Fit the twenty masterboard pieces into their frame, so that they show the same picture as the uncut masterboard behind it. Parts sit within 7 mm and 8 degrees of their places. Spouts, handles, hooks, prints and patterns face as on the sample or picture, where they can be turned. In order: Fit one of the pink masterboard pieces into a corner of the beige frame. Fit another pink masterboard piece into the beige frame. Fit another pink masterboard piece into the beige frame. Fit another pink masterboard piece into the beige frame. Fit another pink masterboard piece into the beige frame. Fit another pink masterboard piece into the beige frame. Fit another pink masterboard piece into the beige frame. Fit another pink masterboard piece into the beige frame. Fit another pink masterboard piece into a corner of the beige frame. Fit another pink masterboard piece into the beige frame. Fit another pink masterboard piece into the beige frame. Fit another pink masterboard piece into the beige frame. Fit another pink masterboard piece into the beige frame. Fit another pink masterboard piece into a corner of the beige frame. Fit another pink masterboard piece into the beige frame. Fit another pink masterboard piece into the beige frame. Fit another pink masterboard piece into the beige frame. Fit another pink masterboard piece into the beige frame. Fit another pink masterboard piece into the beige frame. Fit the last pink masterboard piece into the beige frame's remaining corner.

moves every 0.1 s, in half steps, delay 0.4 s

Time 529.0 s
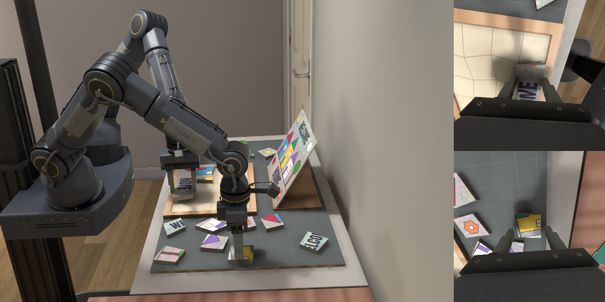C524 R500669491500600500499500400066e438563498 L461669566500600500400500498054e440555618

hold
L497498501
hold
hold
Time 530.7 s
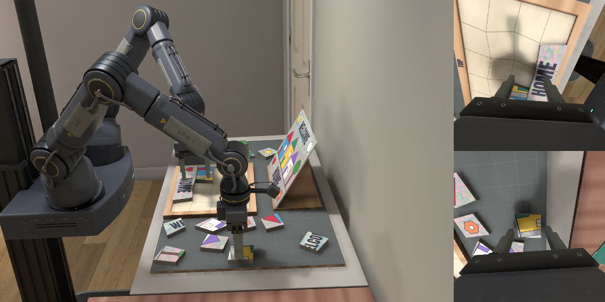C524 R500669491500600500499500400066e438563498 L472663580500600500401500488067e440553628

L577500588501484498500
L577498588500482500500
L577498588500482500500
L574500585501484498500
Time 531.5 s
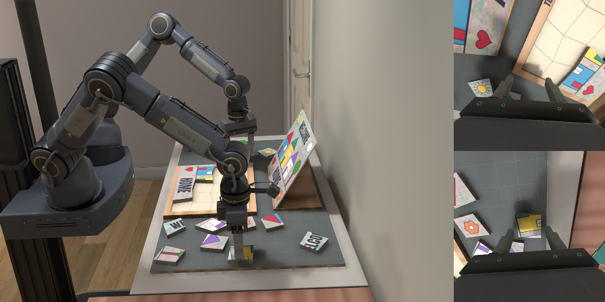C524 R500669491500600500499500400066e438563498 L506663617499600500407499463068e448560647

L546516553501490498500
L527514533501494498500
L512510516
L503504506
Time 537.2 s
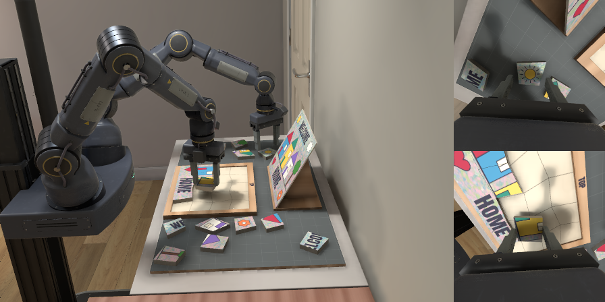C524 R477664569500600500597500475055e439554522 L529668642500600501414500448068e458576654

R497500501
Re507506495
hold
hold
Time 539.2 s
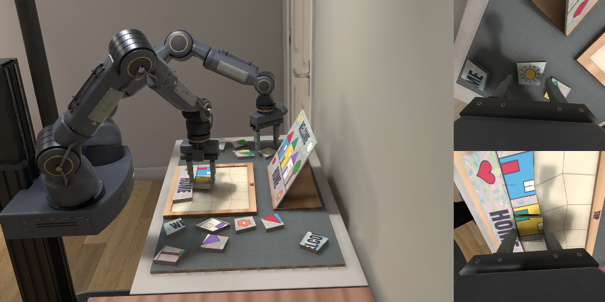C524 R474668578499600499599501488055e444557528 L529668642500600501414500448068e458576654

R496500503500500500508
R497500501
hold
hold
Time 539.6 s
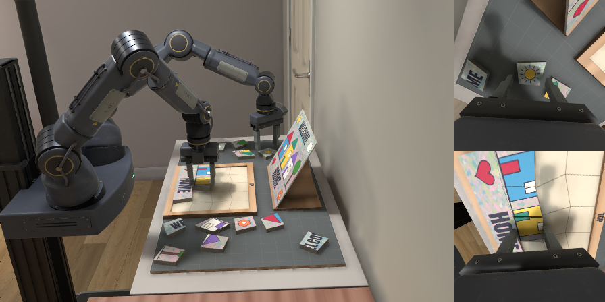C524 R474670579499600500599501489055e445558529 L529668642500600501414500448068e458576654

hold
hold
hold
hold
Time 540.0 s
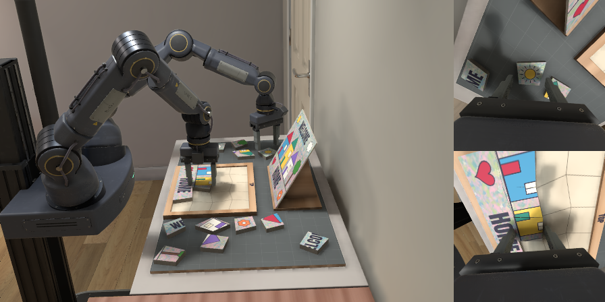C524 R474670579499600500599501489063e445558530 L529668642500600501414500448068e458576654

R498490499
R500482496500502500503
R509476484500508500500
R520474468500514500500
R535478442501526498500
R546484421500536500500
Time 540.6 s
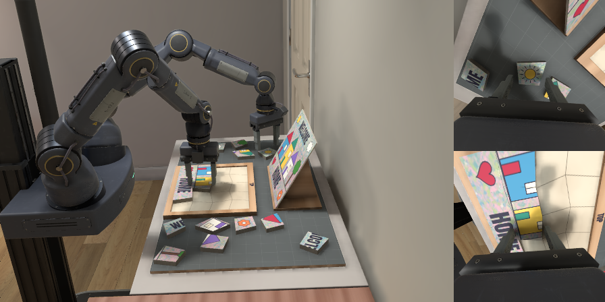C524 R474669579499600500599501488063e445558529 L529668642500600501414500448068e458576654

R552492410500540500500
R555496405500544500500
R557498401498546499500
R559500407498544499500
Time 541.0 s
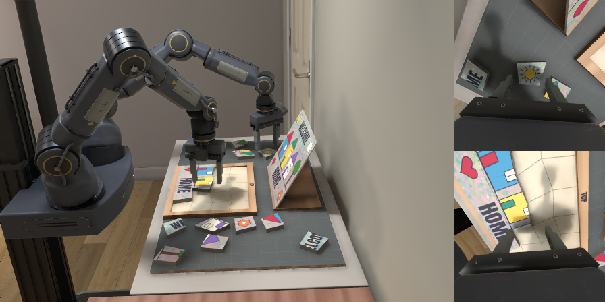C524 R480664569500600500596500473066e442555524 L529668642500600500414500448068e458576654

R565500408498544499500
R571500413499544497500
R578504422501544498500
R581512433500542500500
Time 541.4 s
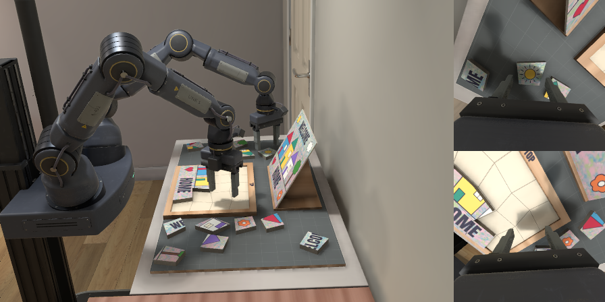C524 R493663548499600500582500443066e440556516 L529668642500600501414500448068e458576654

R576518449498536499500
R561518468498528499500
R537512482498518499500
R518508492
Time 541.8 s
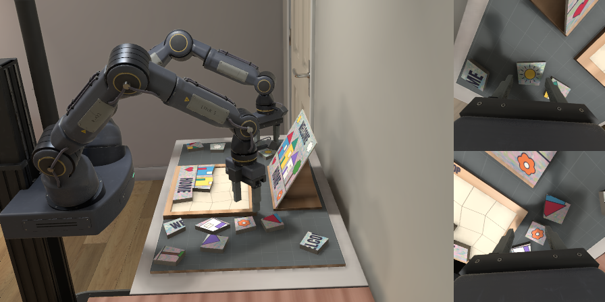C524 R509664530500600500559501419066e444562511 L529668642500600501414500448068e458576654

R505504498501502498500
R500502500
hold
hold
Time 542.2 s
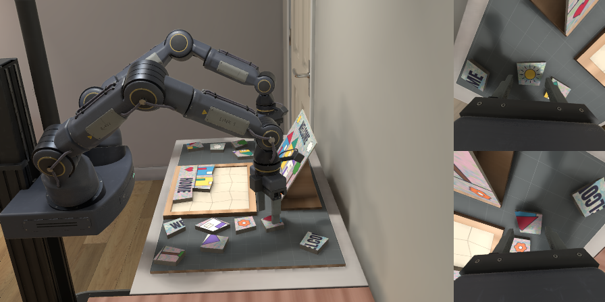C524 R521668523499600500543500410066e452571512 L529668642500600501414500448068e458576654

hold
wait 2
R498496503
hold
R497498501
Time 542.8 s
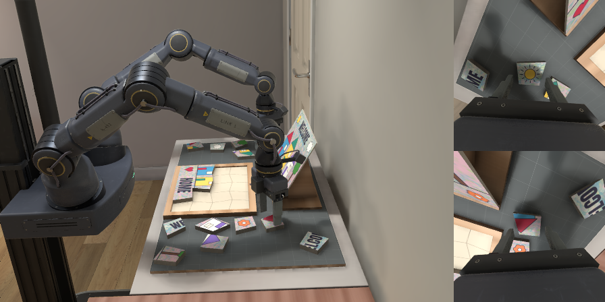C524 R521668523500600500542500409066e453572512 L529668642500600501414500448068e458576654

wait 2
R500506500
R500514500
R500518500
R498518499
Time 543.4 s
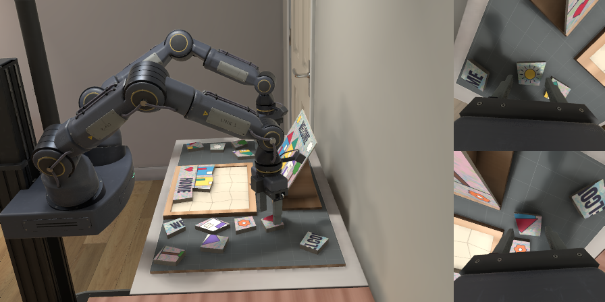C524 R521668524500600500542500409066e453572512 L529668642500600501414500448068e458576654

R497512501
R497506501
hold
hold
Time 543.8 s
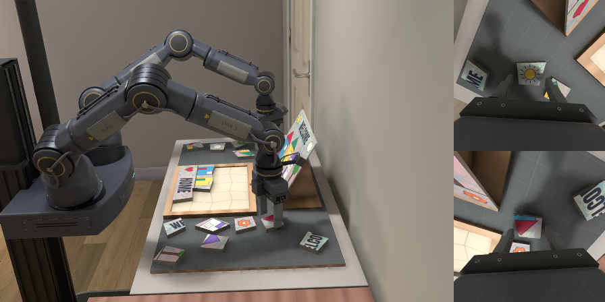C524 R522671524500600500542500409066e454574512 L529668642500600501414500448068e458576654

R497498501498500499497
hold
hold
hold
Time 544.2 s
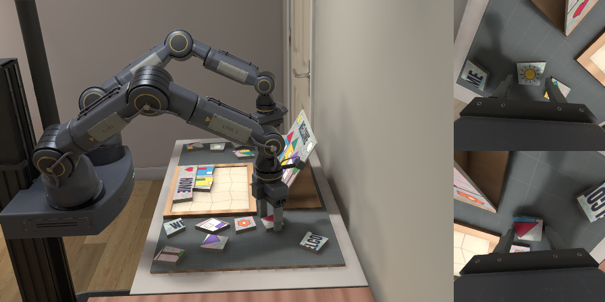C524 R522673524500600500542500409066e455575512 L529668642500600501414500448068e458576654

R498498499500500500497
hold
R500498500500500500497
hold
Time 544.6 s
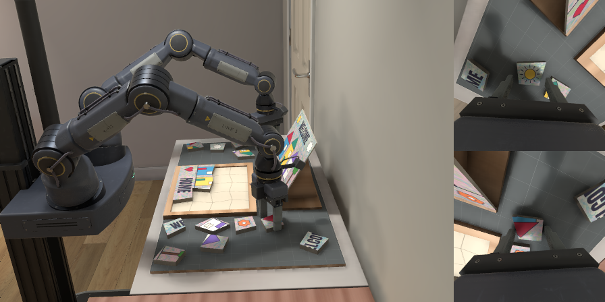C524 R522673524500600499542499409063e455574513 L529668642500600501414500448068e458576654

R497500501500500500497
hold
R497498501500500500497
hold
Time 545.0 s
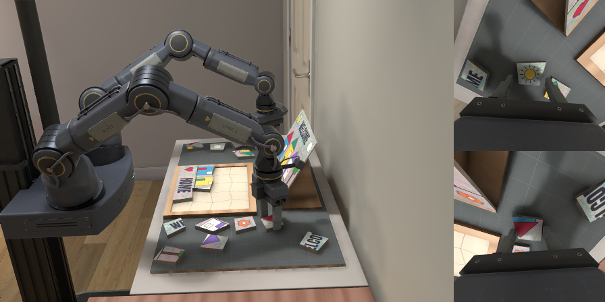C524 R522673523500600499542499409057e455575513 L529668642500600501414500448068e458576654

hold
hold
R498488499
R497478501
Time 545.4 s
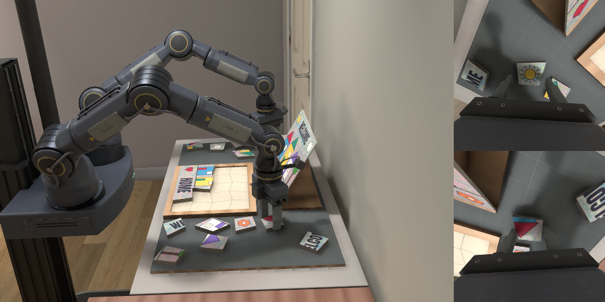C524 R522673524500600499542499409055e455575513 L529668642500600501414500448068e458576654

R490466506501492498500
R477460512500480500500
R453460527500456500500
R435470544500434500500
R426484560500420500500e467468489
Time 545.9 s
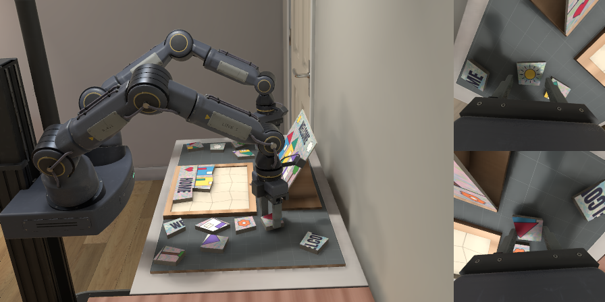C524 R522671524500600499542499409055e454573513 L529668642500600501414500448068e458576654

R426494576499410502500
R435498588499406502500
R445498600502404501500
R459498603502406501500
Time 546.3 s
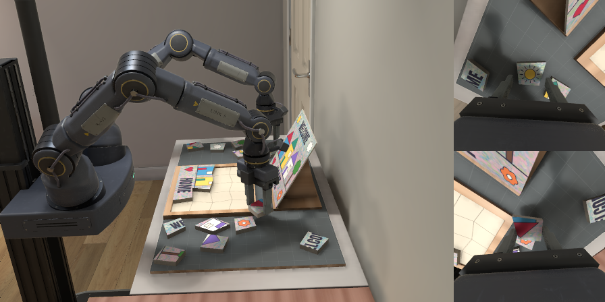C524 R513663530500600500569499427055e447565511 L529668642500600501414500448068e458576654

R469500609500404500500
R479500607500406500500
R484500612500404500500
R490500609500408500500
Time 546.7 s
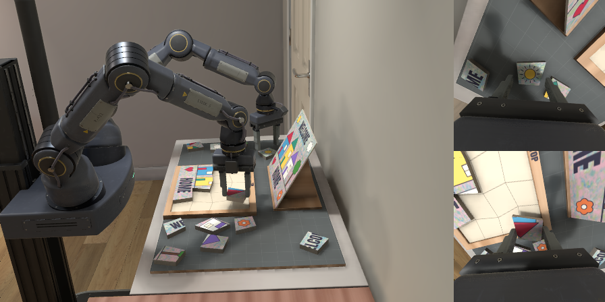C524 R499663548500600499599500489055e444561512 L529668642500600501414500448068e458576654

R492500610502406501500
R490502609502406501500
R489506602500412500500
R488510587500424500500
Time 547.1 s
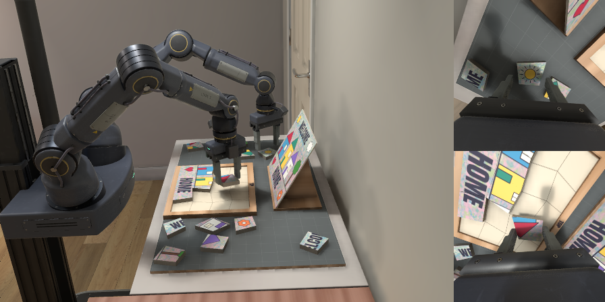C524 R494663572500600499581500558055e450565521 L529668642500600501414500448068e458576654

R488512571500438500500
R491510541501462498500
R494508519501482498500
hold
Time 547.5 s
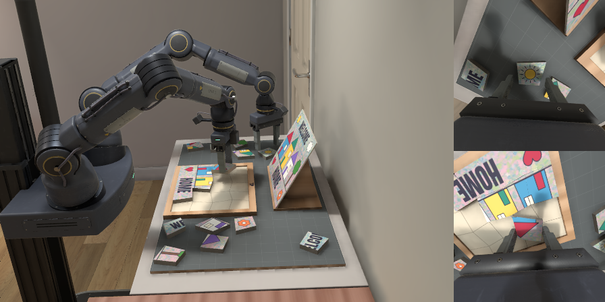C524 R492664596500600500524500597055e458573534 L529668642500600501414500448068e458576654

hold
hold
hold
hold
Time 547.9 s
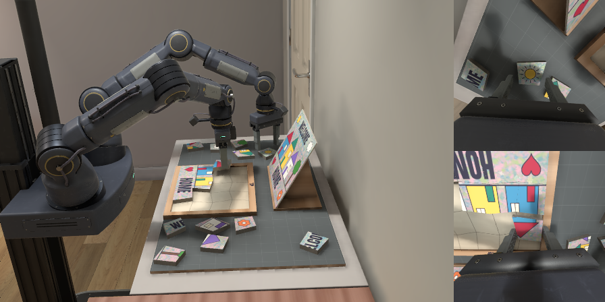C524 R491666607500600499492501600055e460578541 L529668642500600500414500448068e458576654

R497500496
hold
R499498497
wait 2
R496502500502498501500e506510494
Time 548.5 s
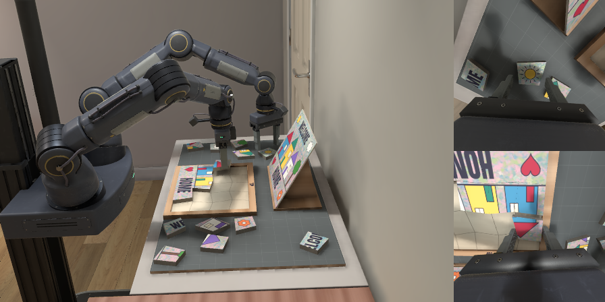C524 R491667607500600500492500600055e460578541 L529668642500600500414500448068e458576654

R493506501502496501500
R496510500
R497512501
R497514501
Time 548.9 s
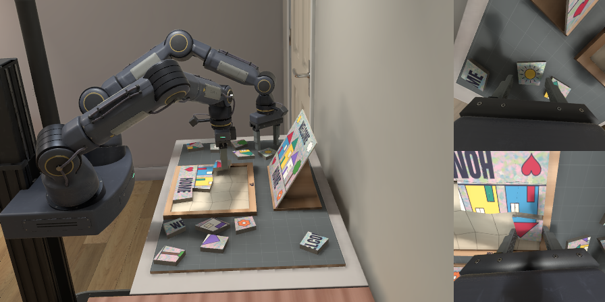C524 R491667607500600500492500600055e460578541 L529668642500600500414500448068e458576654

R496512500
R495508502
R496502503501500498508
hold
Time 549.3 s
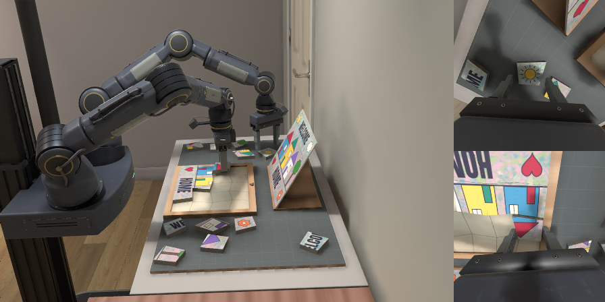C524 R490669607500600500490500600055e461580541 L529668642500600500414500448068e458576654

hold
hold
hold
hold
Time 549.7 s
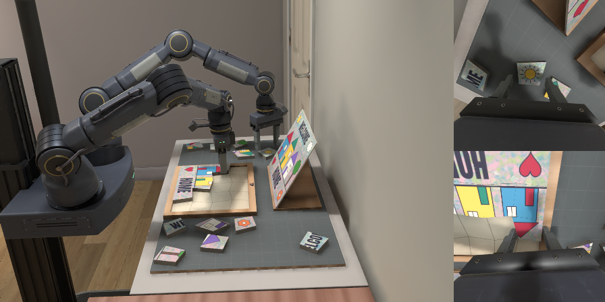C524 R490671608500600501490499600055e462580541 L529668642500600500414500448068e458576654

hold
R498500499
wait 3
R498490499
R497480496500504500500
R496472482500516500500
R495468460500534500505
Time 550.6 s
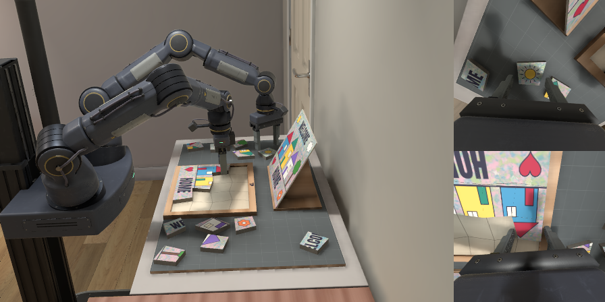C524 R490671608500600501490499600063e462580541 L529668642500600500414500448068e458576654

R492472432500558500500
R491480408500578500500
R491490397500590500500
R490496389501596503500
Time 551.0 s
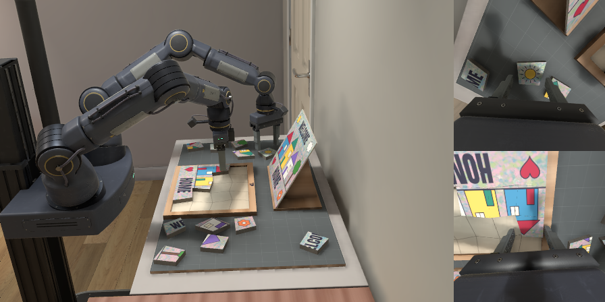C524 R489667605500600501499499600063e460578540 L529668642500600500414500448068e458576654

R490500389501598503500
R491500392499596502500
R490498389497598501500
R489498391498596499500e458474456
